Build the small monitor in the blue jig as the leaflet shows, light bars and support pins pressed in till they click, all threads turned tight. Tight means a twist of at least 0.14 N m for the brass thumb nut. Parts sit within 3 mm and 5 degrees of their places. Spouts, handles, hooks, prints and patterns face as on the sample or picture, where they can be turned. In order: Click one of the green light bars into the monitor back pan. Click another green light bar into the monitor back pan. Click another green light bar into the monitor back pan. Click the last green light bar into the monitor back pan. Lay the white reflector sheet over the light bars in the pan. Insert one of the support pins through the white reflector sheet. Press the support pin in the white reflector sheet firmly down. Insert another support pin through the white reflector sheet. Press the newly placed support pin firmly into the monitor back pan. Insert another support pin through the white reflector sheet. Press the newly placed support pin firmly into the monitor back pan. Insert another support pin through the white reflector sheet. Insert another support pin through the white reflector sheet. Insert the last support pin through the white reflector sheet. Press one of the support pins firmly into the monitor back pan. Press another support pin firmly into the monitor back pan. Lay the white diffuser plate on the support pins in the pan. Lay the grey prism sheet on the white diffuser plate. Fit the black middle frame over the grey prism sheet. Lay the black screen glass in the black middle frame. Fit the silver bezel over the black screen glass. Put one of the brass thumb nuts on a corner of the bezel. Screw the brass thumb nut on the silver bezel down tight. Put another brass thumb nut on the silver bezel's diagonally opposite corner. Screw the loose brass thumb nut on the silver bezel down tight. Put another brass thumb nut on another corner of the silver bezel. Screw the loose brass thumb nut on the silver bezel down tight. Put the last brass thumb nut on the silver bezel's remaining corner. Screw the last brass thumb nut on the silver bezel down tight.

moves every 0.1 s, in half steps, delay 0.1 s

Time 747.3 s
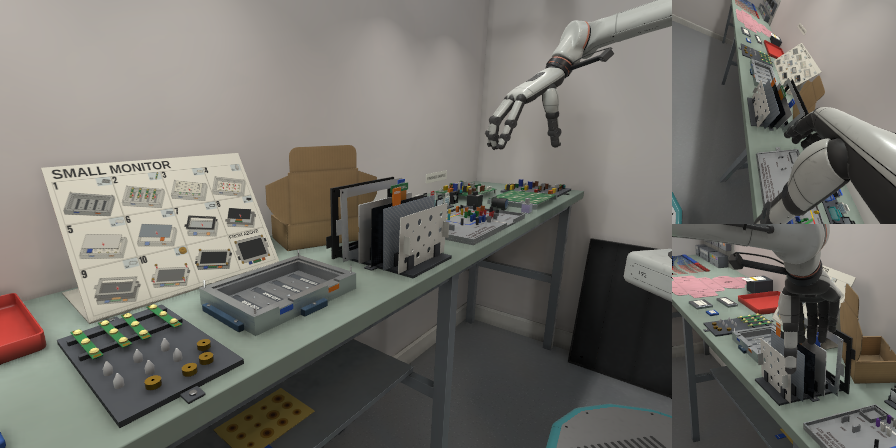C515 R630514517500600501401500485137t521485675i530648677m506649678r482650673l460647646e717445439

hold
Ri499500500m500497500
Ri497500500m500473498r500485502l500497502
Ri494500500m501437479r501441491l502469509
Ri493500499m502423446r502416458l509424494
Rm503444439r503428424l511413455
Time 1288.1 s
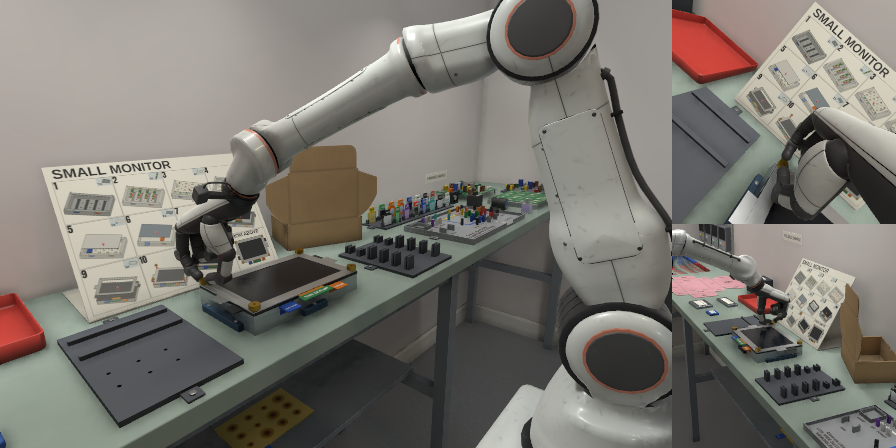C515 R438573424496600502419495558004t523549654i526583656m509564589r485561579l469560572e559477363

R506502499501546498500
R506502499501548498500
R504502501503540500500
R503502500504522498500
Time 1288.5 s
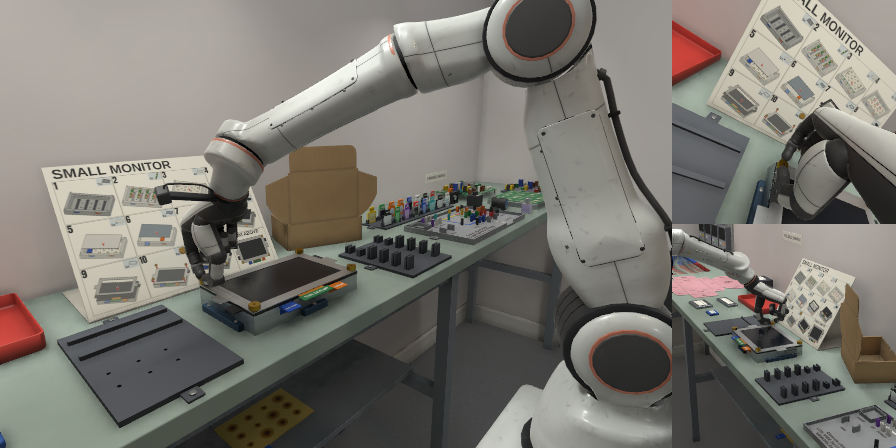C515 R439572424496600503443495582003t524549654i526583656m509564589r485561579l469560572e556478361

hold
hold
hold
R504504498498506499500t503512495i502489495m500499502r500499502l501499502
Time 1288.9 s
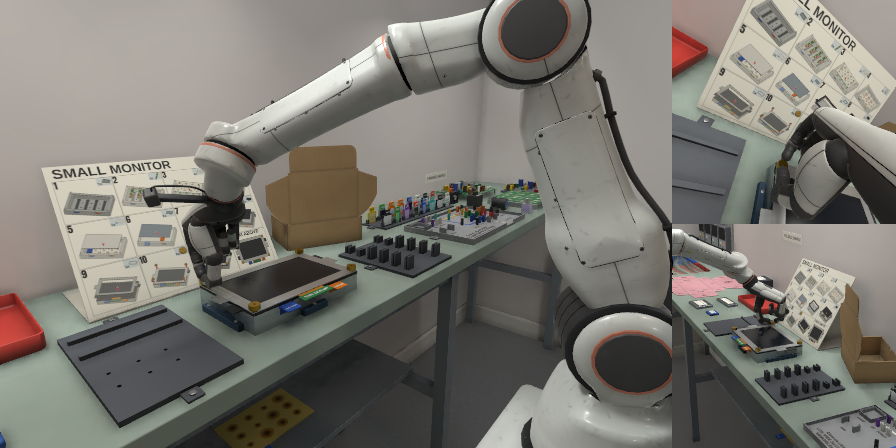C515 R439572424497600505448494585003t524549654i526583656m509564589r485561579l469560572e555478361

R504504498498524499500t504521490i503480490m500499503
R504504498500546500500t505527485i505475485m500500502r500500501l501499501
R502504497501566498500t505527485i503474485m500501499r500501499l500500499
R501504496500578497500t505529484i501474484r500501498
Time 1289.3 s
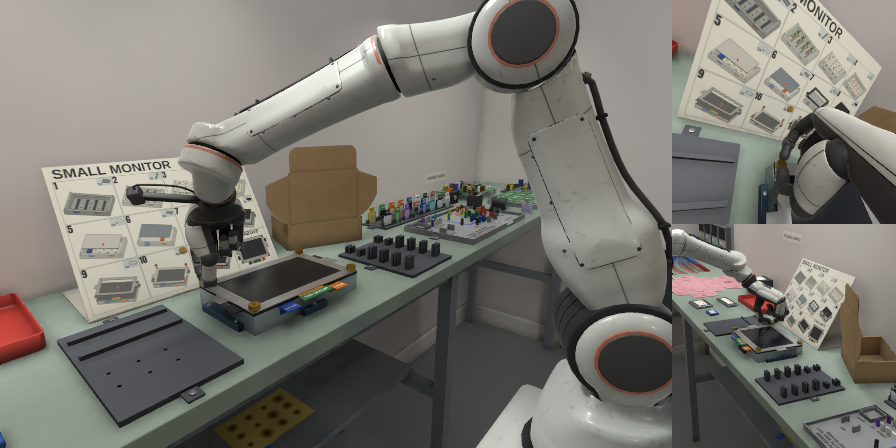C515 R439572424497600505470494595002t524549654i529582656m509563591r486560581l469559574e551479361

R504504498500582497500l500501499
R505506496500584497500i505473483m500500499
R505506496500580497500t509529483
R504504498498576499500
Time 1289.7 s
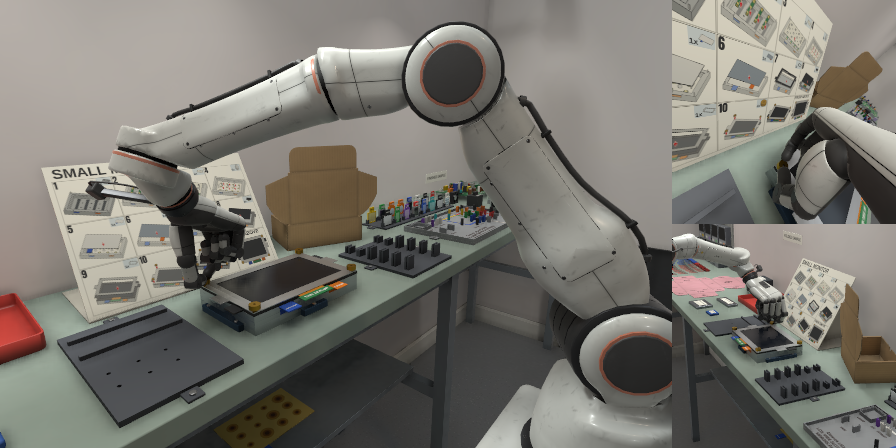C515 R439572423500600506530495595003t521550655i526582657m509564589r486561580l468559573e535488362

R504506498498570499500
R504504498498566499500
R504504498497558498500
R504504498497548498500
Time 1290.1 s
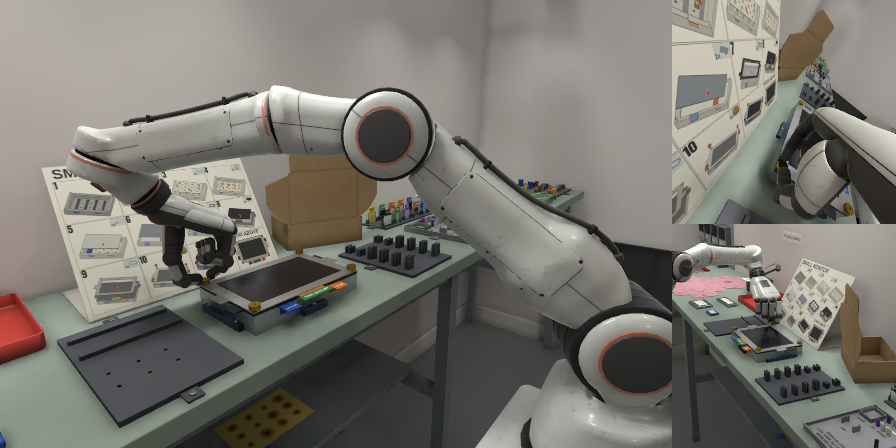C515 R439572423503600505572495569003t521549655i526582657m509564589r486561580l468559573e519503366

R504506498498536499500t507520490i503482490
R504506498497520500500t502505498i500495498
R504504498497508500500t501499500i499500500
Rt501498500i499502500
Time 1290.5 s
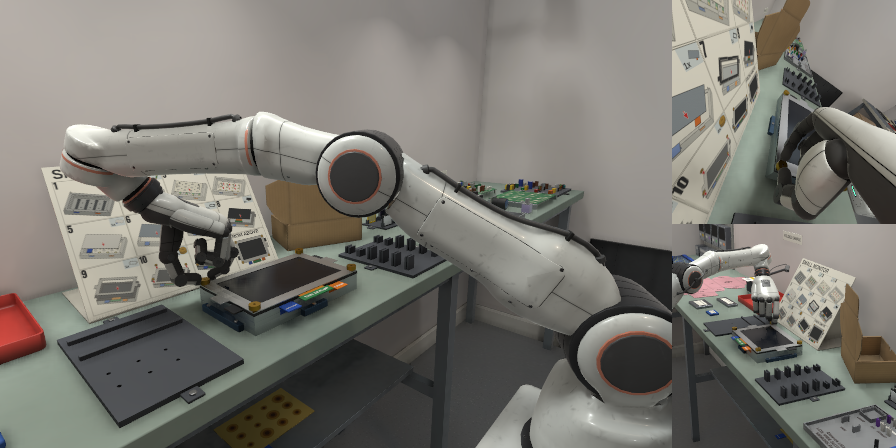C515 R439572423503600503585495553003t520549655i528582657m509564589r486561580l468559573e511515370

Rt502497500i500503500
Rt501497500i500503500
Rt502494500i499507500m500499504r500499502l500499502
Ri498507500m500498509r500498506l501497507
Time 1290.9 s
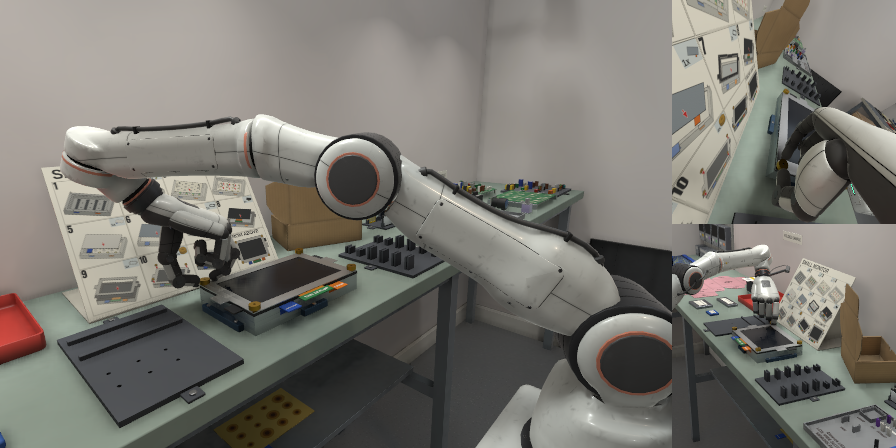C515 R439573422504600503585496552008t521546655i526586657m509564589r486561580l468559573e510516371

Rt502498500i498505500m500497511r500498505l501498505
Ri499500500m499499510r500498509l502497505
R504498501500496500500t501501500m499500507l501498504
R504498501500486500500r500499507l501498504
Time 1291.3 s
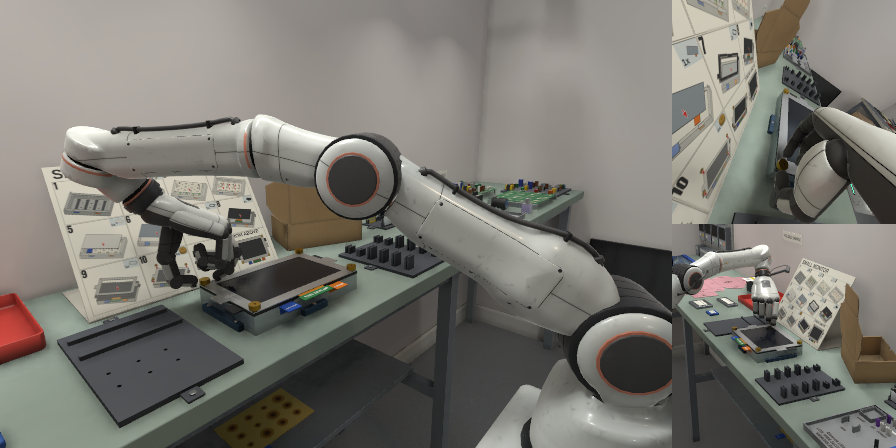C515 R439573423504600502585496552012t523543655i524591657m509561602r486558588l469556579e510516371

R504496501500474500500t501500500m500501503r500500503
R504496501502460501500r500500502l501500502
R502498501502448501500r500500501l501501502
R503496500502440501500
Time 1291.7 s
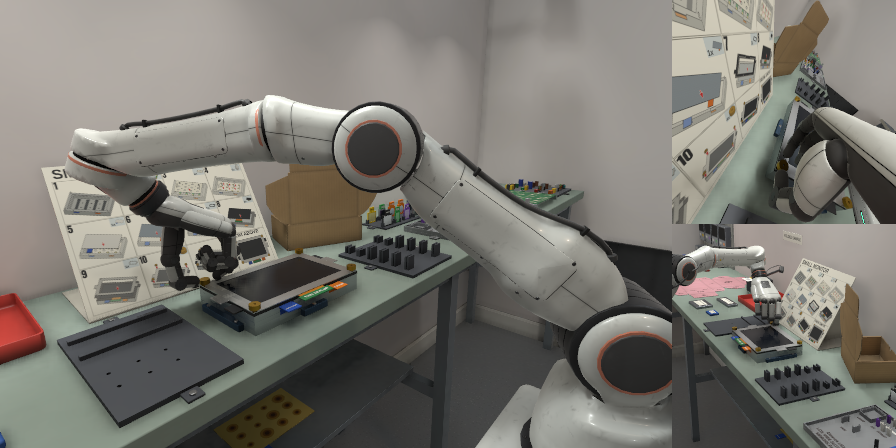C515 R439573423504600503570495571012t524543655i524591657m509562605r486557593l470555583e516507368

R503496500500438503500t500503500i500495500l500501501
R503496500500444503500t500504500i501494500
R503496500500454503500t500504500
R504496498500476503500t500503500i501494499
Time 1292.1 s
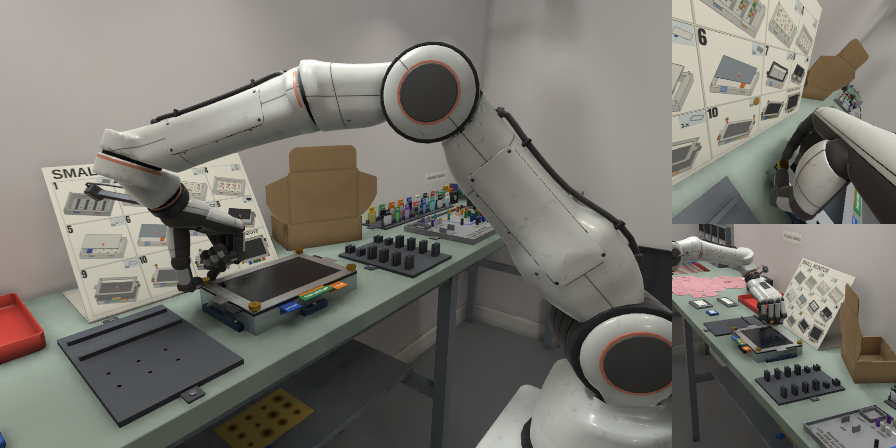C515 R439573423502600505534495594008t524546655i525587657m509562605r486557593l470556584e529493363

Rt500499500i500498499
R502498501500500500500t501510495i502488494m500500498r500500498l501500498
Rt503520489i504479487m500499495r500500496l501500496
R503498500t504526486i506474483r500500496
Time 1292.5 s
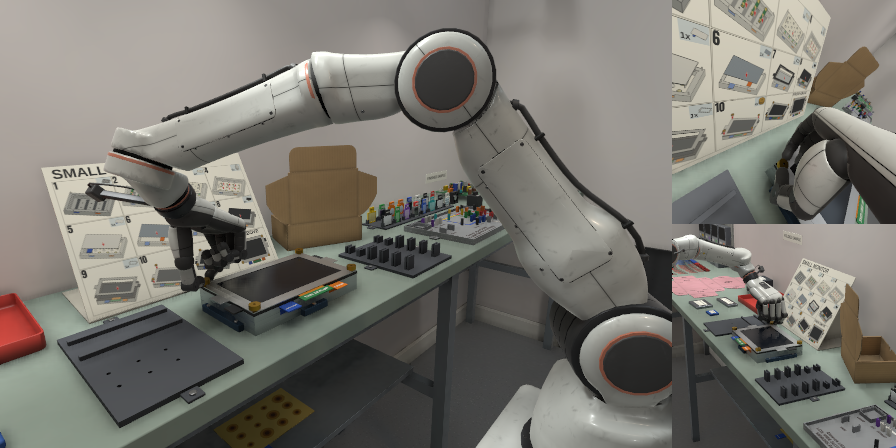C515 R439573423501600505528495596004t524548654i526583656m509562604r486557592l470556583e533490363

Ri505475485m500500495r500500496l501501496
Rt503527486i505474485m500500495r500500496l501501496
R502498501500508500500r500500496
R500498500500528500500i505474484m500500496r500501496l500501497
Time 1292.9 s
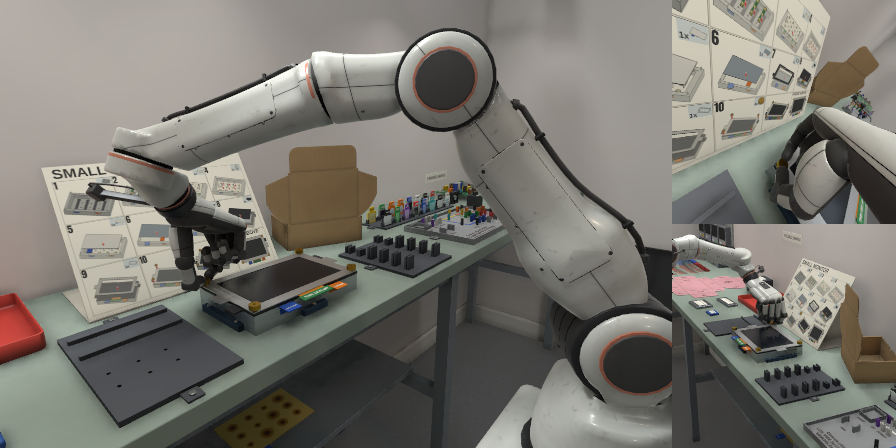C515 R439573423501600504529495596003t525549654i526582656m509562597r486557587l470557578e533490363

R500498500500548500500m500500496r500501496l500501497
R500498500501560498500
R503498500501564498500t506527485m500501496r499501496l500501497
R501500498500558500500
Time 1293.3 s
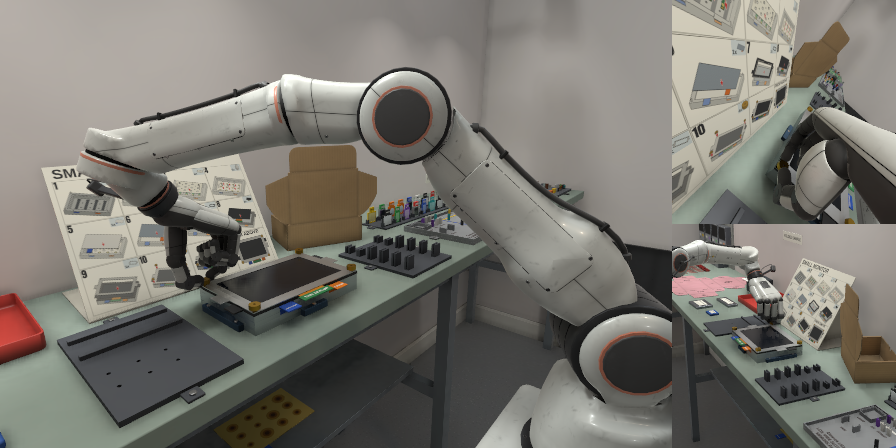C515 R439573423503600504561495579002t520549654i526582656m509562593r486558583l470558575e523498365

R501500498500550500500
R502500497498534499500t511527484m500502498r500502499l500501499
R502500497498516499500
hold
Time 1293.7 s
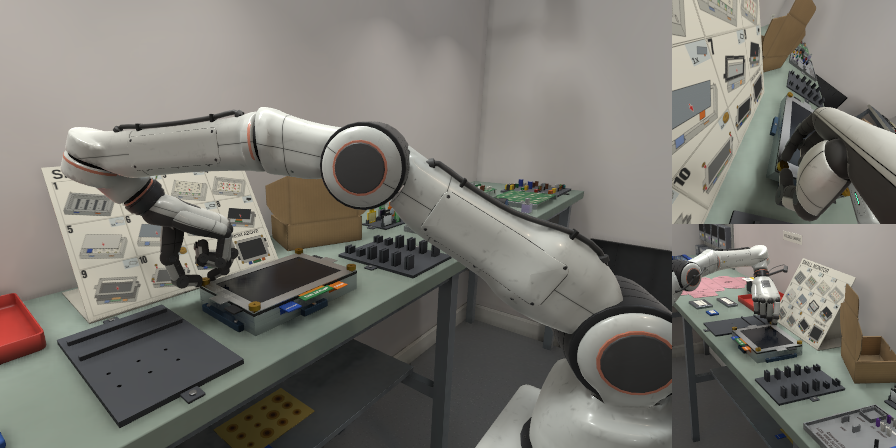C515 R439573423503600503582495556003t517549654i526582656m509564590r486559580l469559572e512512370

Rt513527484r499502499
Rt513526485i505476485
Rt506513494i502488494r500500499
Rt499500500i500499500r501499500
R503500500t499499500i500501500
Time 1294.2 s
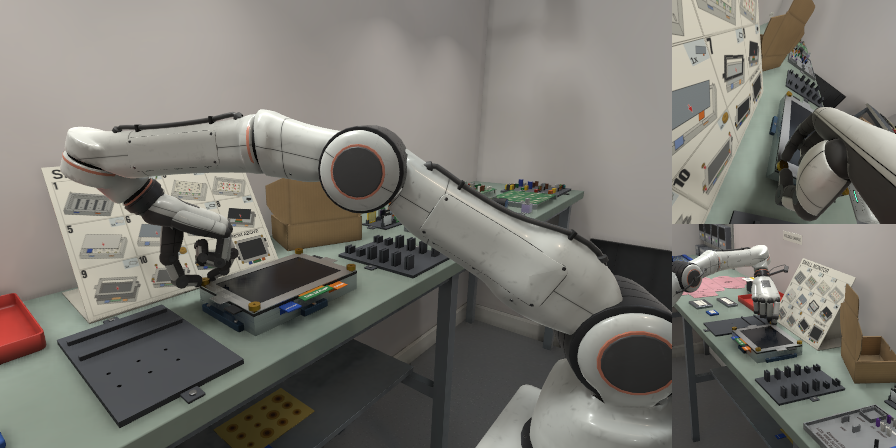C515 R439573423504600503583495556003t517549655i526582656m509564589r486561579l469559572e512513370

Rt500498500i500502500
Rt501497500i500503500
Rt501496500i500504500
Rt503493500i499509500m500498507r500497504l500499502
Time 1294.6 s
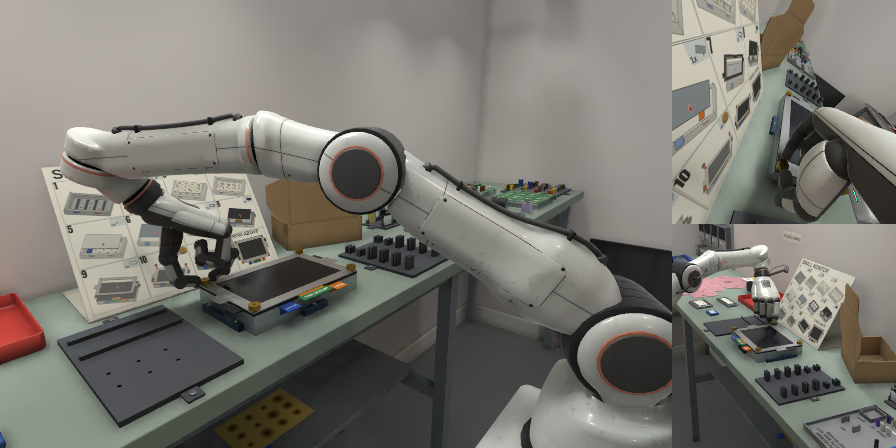C515 R439573423504600503583495556007t517547655i526585656m509564589r487560580l469559572e511514370

Rt505495500m500499508r499498509l501497508
Rt505497500i499505500m500499508r499500507l501498505
Rt504499500i499500500m500500508r500499505l501498508
Rt502500500m500499507r500500503l501499506
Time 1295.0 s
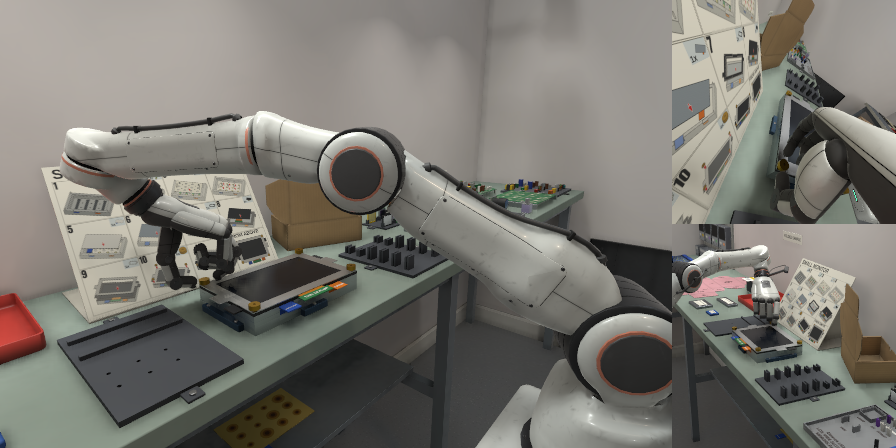C515 R439573423504600503583495556016t522541655i525593656m509563597r486558587l469557578e511514370

Rm500499506r500500503
R503494500m500500503r500500503
R503490500m500500502r500500503l500500501
R504472501499498502500t501500500
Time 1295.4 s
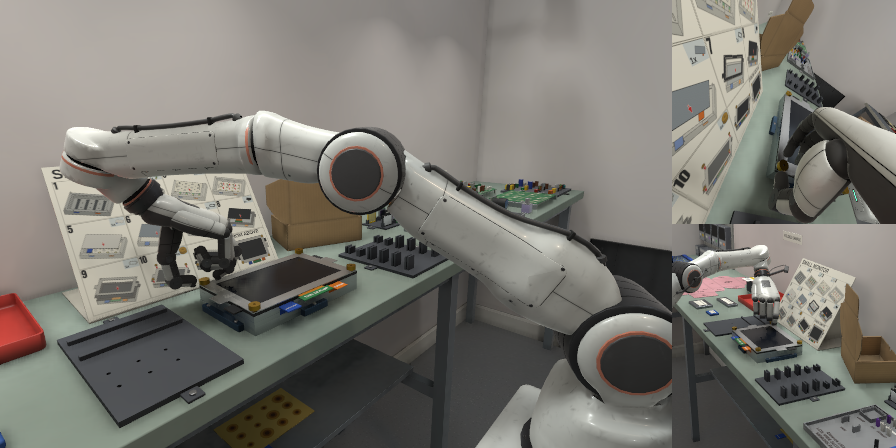C515 R439573423504600503583495555015t524541655i524592657m509562604r486558591l470556584e511514370

R506452499499494502500i500501500r500500502
R515430496500484500500t500494500i499506500
R529416491500472500500t498489504i498511504
R545420486500466500500t495485513i497515514
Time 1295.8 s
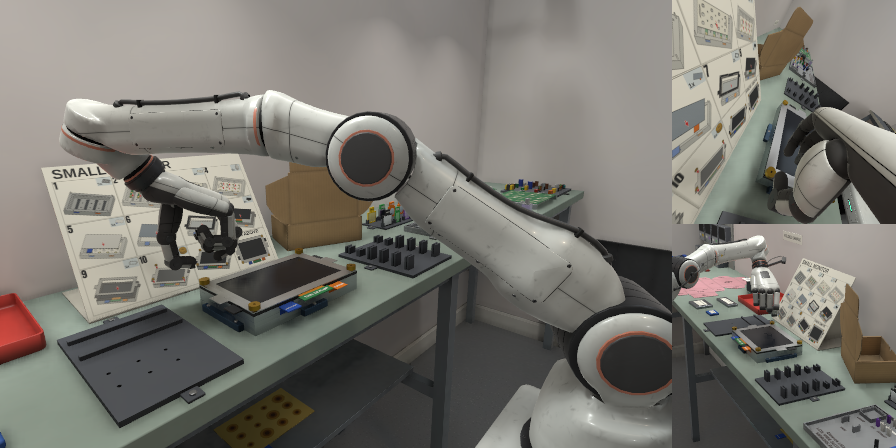C515 R441561422503600503578495563019t524538655i524596657m509562605r486557593l470556584e514509369

R556438481500466500500t497485519i498513519
R561452481500470500500t500485516i499517515
R571462478502472501500t501481509i500516507
R581470475502472501500t501485503i500514502
